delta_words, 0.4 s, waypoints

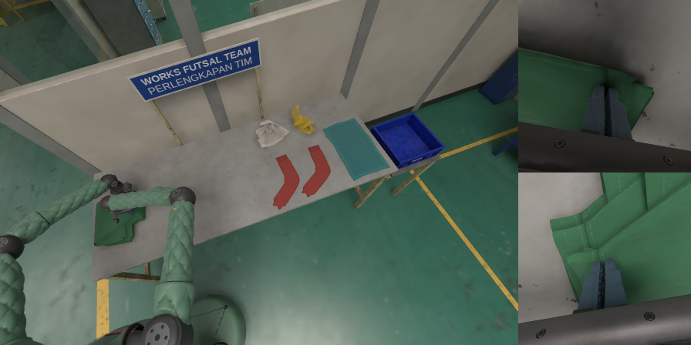R -936 1307 438, -2 100 7, -95 0 -32, 4. L -979 1309 559, 0 100 0, 94 0 34, 4. Base. Camera 2160, -8 88 46, 100 9 0

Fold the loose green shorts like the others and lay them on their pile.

R right 3 down 4 away 1 tipaway 0 open 3 L right 4 down 4 away 1 tipaway 0 open 3 B500500500
